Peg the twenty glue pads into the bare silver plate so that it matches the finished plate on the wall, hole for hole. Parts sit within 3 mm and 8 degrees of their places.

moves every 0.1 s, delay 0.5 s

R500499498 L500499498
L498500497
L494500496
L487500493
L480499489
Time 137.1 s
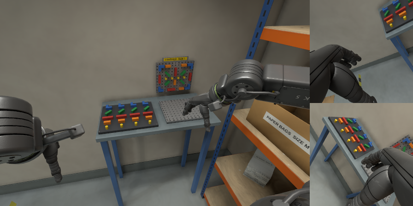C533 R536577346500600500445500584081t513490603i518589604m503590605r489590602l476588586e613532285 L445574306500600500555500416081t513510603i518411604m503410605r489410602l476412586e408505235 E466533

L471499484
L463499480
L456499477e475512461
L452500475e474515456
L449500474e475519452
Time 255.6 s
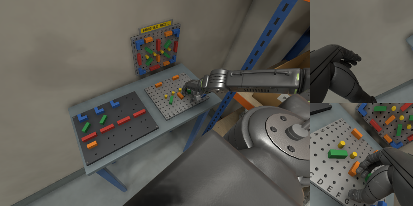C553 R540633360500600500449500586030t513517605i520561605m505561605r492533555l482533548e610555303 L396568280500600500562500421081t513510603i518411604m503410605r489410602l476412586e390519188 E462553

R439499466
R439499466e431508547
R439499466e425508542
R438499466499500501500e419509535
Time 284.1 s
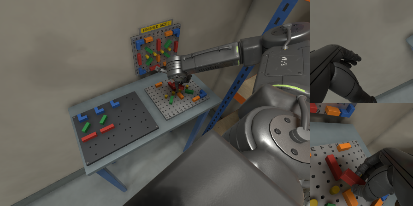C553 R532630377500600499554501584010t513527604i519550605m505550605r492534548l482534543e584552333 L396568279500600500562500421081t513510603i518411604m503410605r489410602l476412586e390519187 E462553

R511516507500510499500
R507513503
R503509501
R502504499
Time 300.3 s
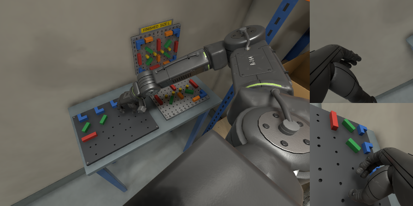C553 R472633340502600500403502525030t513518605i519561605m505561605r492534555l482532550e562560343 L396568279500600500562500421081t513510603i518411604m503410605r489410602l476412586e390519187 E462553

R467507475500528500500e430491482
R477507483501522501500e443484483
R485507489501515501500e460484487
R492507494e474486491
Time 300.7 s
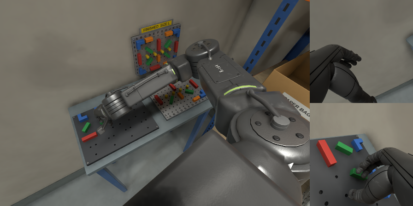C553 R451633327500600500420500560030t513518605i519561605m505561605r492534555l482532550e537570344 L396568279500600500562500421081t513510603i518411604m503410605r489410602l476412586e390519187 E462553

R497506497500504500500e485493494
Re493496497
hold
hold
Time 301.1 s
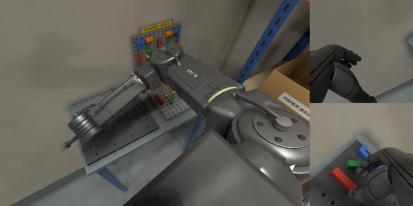C553 R438635318500600500443501582030t513518605i519561605m505561605r492534555l482532550e513569339 L396568279500600500562500421081t513510603i518411604m503410605r489410602l476412586e391519188 E462553

hold
R501505501t500503500i501498500m500498500
R501511501t500506500i501495500m500495500e496501498
R501514501e494499497
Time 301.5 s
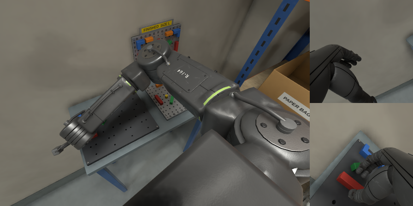C553 R436638316500600500450500586030t513518605i519561605m505561605r492533555l482532550e506565336 L396568279500600500562500421081t513510603i518411604m503410605r489410602l476412586e391519188 E462553

R501512501t500505500i500494500m500495500e493497497
R502507500t500504500i500494500m500495500e494498497
Rt500505500i500494500m500495500
Rt500505500i500494500m500495500
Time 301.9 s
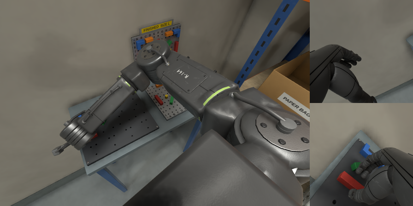C553 R436639316500600500450500586028t513519605i520560605m505560605r492533555l482532550e506566336 L396568279500600500562500421081t513510603i518411604m503410605r489410602l476412586e390519187 E462553

Rt500505500i499499500m500495500
Rt500504499i499497499m500499499
Rt501511496i498494497m500496497r500501498l500501499
Rt501517493i498490496m500493496r500500497l501500498
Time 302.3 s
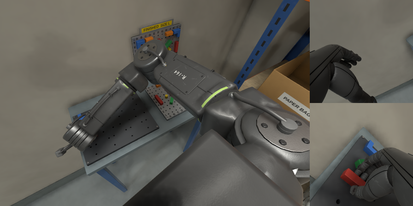C553 R436642317500600500450500586015t513525605i520553606m505554605r492534555l482532550e504565335 L396568279500600500562500421081t513510603i518411604m503410605r489410602l476412586e391519187 E462553

Rt502518493m500492497
R501498500i499490497r500500498l501500498
R501495500m499492497r500500498l501500498e497492500
R501491500r500500498e496487500
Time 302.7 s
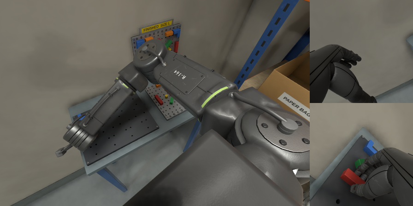C553 R436642317500600500450500586012t513527605i520552606m505552606r492534555l482532550e504565335 L396568279500600500562500421081t513510603i518411604m503410605r489410602l476412586e391519187 E462553

R502487500r500500498l500500498e495482500
R504483500e496475501
R508479502r500500498l500500498e498470502
R516478505e502461504 Le500500502
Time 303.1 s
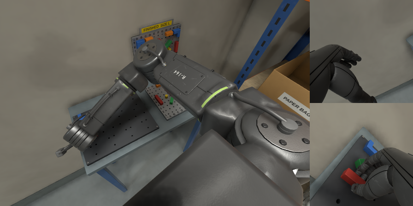C553 R436642317500600500450500586010t513529604i520551605m506551605r492534553l483533547e504565335 L396568279500600500562500421081t513510603i518411604m503410605r489410602l476412586e391519187 E462553

R525478509e511462507
R538481515r500501498l500501499e527468514
R549484519e540477518
R557490523e550483520
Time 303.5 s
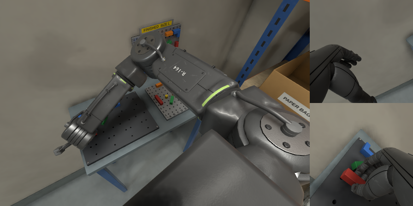C553 R436639317500600500450500586010t513528604i520551605m505551605r492534551l482533546e503560335 L396568279500600500562500421081t513510603i518411604m503410605r489410602l476412586e391519187 E462553

R560495524e559494520
R562498524e563497517
R562500524
R562500523
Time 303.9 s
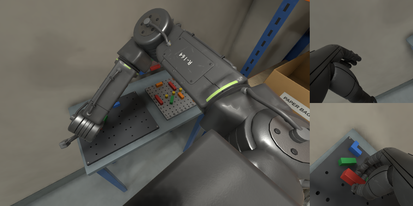C553 R445632320500600500450500586010t513528604i520551605m505551605r492534548l482533544e506548338 L397568279500600500562500421081t513510603i518411604m503410605r489410602l476412586e391519188 E462553

R561500523e580508504
R561499523e588517496
R562500523e596525487
R562500524e597526475
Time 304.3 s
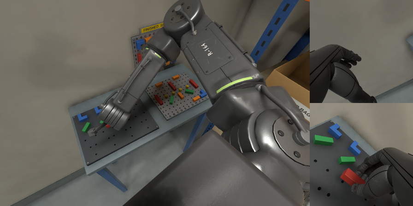C553 R463630328500600500450500586010t513528604i520551605m505551605r492534548l482534544e524544344 L396568279500600500562500421081t513510603i518411604m503410605r489410602l476412586e390519187 E461553

R562500524e594525464
R562500524e587519456
R562499525e578511450
R563499525
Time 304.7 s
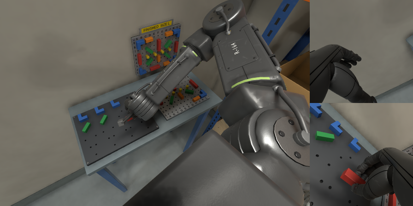C553 R483630335500600500450500586010t513528604i520551605m505551605r492534548l482534544e549546346 L396568279500600500562500421081t513510603i518411604m503410605r489410602l476412586e390519187 E462553

R562500524
R561502524
R558505522
R551509520
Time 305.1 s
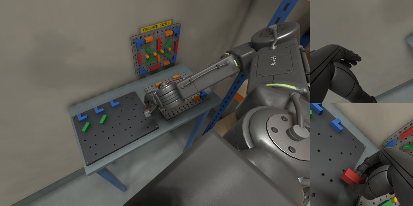C553 R499630342500600499449500586010t513528604i520551605m505551605r492534548l482534544e579554336 L396567279500600500562500421081t513510603i518411604m503410605r489410602l476412586e390519187 E462553

R543512516e517500473
R532515512
R522516508
R514516504
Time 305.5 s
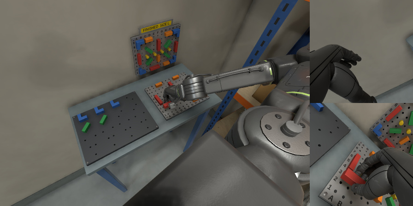C553 R522630351500600500449500586010t513528604i520551605m505551605r492534548l482534544e599555319 L396568280500600500562500421081t513510603i518411604m503410605r489410602l476412586e390519188 E462553

R508514502
hold
hold
R500501499
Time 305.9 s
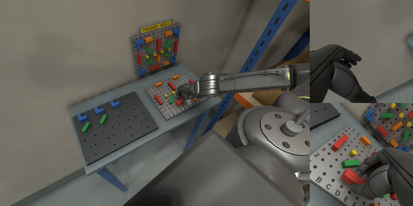C553 R535635357500600500450500586010t513528604i520551605m505551605r492534548l482534544e607554309 L396568280500600500562500421081t513510603i518411604m503410605r489410602l476412586e390519188 E462553

hold
hold
hold
hold
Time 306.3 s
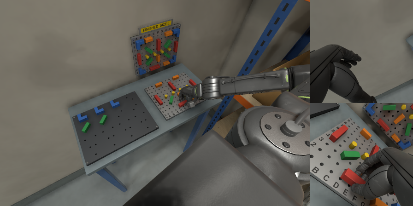C553 R538639358500600500450500586010t513528604i520551605m505551605r492534548l482534544e607554309 L396568280500600500562500421081t513510603i518411604m503410605r489410602l476412586e390519188 E462553

hold
R499499498
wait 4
R500500499501501500500
R500501498503502501500
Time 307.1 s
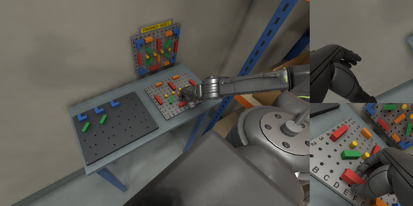C553 R538639358500600500450500586010t513528604i520551605m505551605r492534548l482534544e606554310 L396568280500600500562500421081t513510603i518411604m503410605r489410602l476412586e390519188 E462553

R500502498503502501500
R500504498
R501506498501501500500e497498506
R501507499e495498508
R500507499
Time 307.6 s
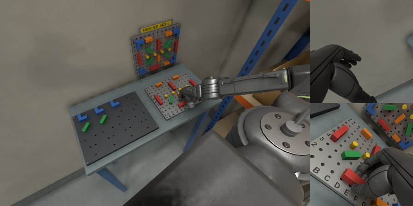C553 R537639357500600500450500587010t513528604i520551605m505551605r492534548l482534544e606554310 L396568280500600500562500421081t513510603i518411604m503410605r489410602l476412586e390519188 E462553

R500505499
hold
hold
hold
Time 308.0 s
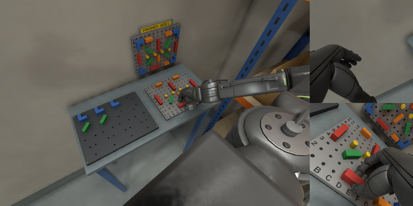C553 R537641357499600503452497587010t513528604i520551605m505551605r492534548l482534544e606555310 L396568280500600500562500421081t513510603i518411604m503410605r489410602l476412586e390519188 E462553

Rt501512496i499493498m500494497r500501499l500501499
R500499499t500503499i500498499m500498499r500501500l500501500
Rt500499500i500501500m500501500r500499500l500500501
R500498499t500499500i500502500m500502500r500499500l500499501
R500495499t500499500i500502500m500502500l500499500
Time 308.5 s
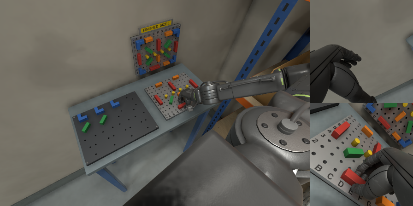C553 R537643357499600503452497588010t513528604i520551605m505551605r492534548l482534544e605554312 L396568280500600500562500421081t513510603i518411604m503410605r489410602l476412586e390519188 E462553

R500491499t500498500i500503500m500502500
R500486499t500494500i500506500m500506500r500500501l500500501
R500483498500499500500t500492500i499508500m500507500r500501504l500500503
R498484498500497500500i499506500r500500504
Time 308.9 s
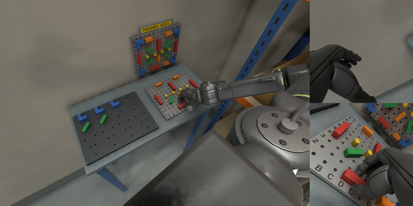C553 R537642357499600503452497588013t512526605i521552606m505552605r492534548l482534544e605554312 L396568280500600500562500421081t513510603i518411604m503410605r489410602l476412586e390519188 E462553

R494486497500493500500l501499505
R485488495500490500500
R475489494500488500500r500500502
R462491491500487500500
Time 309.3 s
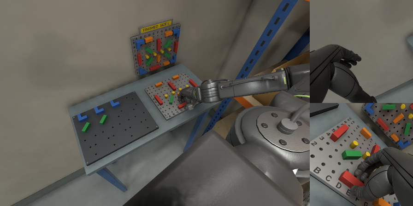C553 R537640357499600503452497588021t512523605i521556606m505556605r492534548l482534544e606554311 L396568280500600500562500421081t513510603i518411604m503410605r489410602l476412586e390519188 E462553

R450493488499487500500
R441495486499487500500r500500502
R435497484499487500500
R432498483500486500500
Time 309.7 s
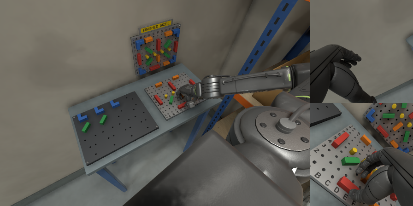C553 R536636357499600502447498585030t512518604i520561606m505561605r492534552l482533549e607553309 L396568280500600500562500421081t513510603i518411604m503410605r489410602l476412586e390519188 E462553

R430499483500486500500r499500501
R430499483500486500500e444508542
R430499483500487501500
R430499483500487501500
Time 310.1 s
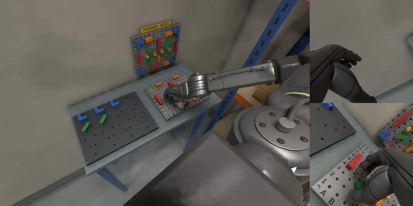C553 R519633353499600501434499575030t512518604i520561606m505561605r492534554l482533550e601554317 L396568280500600500562500421081t513510603i518411604m503410605r489410602l476412586e390519188 E462553

R430499483500487500500
R430499483500486500500
R431499483500486500500e432503519
R434500483500486501500e435500514
